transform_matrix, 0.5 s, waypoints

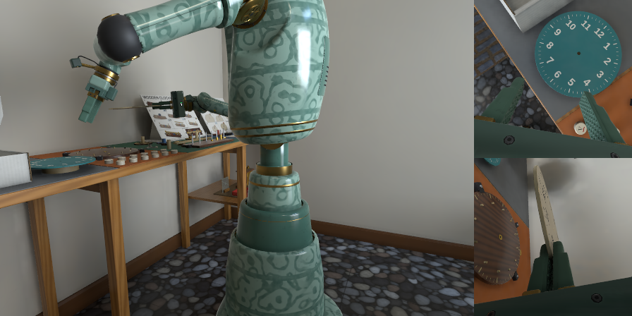R 520 -118 999, 81 58 -5, 5 2 100, 3. L 515 276 962, 35 28 -89, 50 -86 -7, 72. Base. Camera -147 1008 983, 26 -95 -17, -96 -27 -2
right matrix: -0.584 0.050 0.810 0.520 0.812 0.024 0.583 -0.118 0.010 0.998 -0.055 0.999; gripper: 0.003
left matrix: 0.788 0.505 0.352 0.515 0.427 -0.860 0.279 0.276 0.443 -0.069 -0.894 0.962; gripper: 0.072
base: 0.000 0.000 0.000

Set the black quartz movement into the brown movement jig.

right matrix: -0.584 0.051 0.810 0.521 0.812 0.025 0.584 -0.116 0.010 0.998 -0.056 0.999; gripper: 0.000
left matrix: 0.750 0.593 0.294 0.515 0.548 -0.805 0.225 0.262 0.370 -0.008 -0.929 0.950
